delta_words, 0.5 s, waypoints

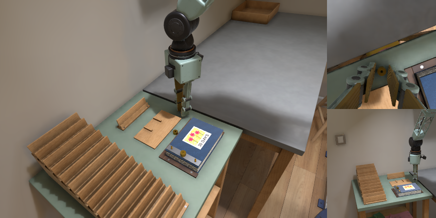R 41 547 625, 0 100 0, 42 0 -91, 27. Base. Camera 574, -5 66 75, 100 7 0

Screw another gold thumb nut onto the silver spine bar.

R down 2 tipaway 0 close 27 B500500500
